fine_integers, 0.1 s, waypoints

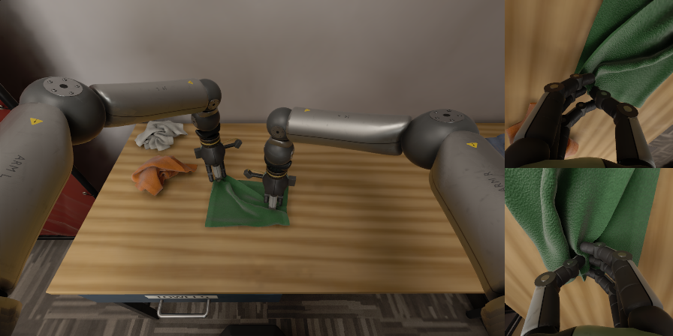R 542 -68 811, -1 -1 -100, 99 -17 -1, 3, tips 0 -14 144, 23 -3 143, 0 7 146, -23 -2 145. L 623 121 841, -8 -3 -100, -95 -29 9, 3, tips 0 9 145, 23 -1 145, 0 -12 149, -23 8 141. Base. Head 0 49. Camera 135 0 1444, 66 0 -75, 0 -100 0
54207,-6837,81067,-24003,-20260,144,301,0,-1412,14433,2303,-275,14328,0,659,14571,-2303,-231,14527,62294,12102,84100,24691,-18213,-733,293,0,910,14523,2303,-59,14507,0,-1152,14862,-2303,838,14129,0,0,0,12,8498

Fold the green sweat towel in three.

53919,-6774,83195,-23055,-20954,-827,0,0,560,13439,2303,-587,14161,0,-508,14136,-2303,-1005,14140,62272,12116,84120,24665,-18213,-746,0,0,-1306,13300,2303,728,14110,0,744,14042,-2303,872,14109,-45,25,5,12,8516
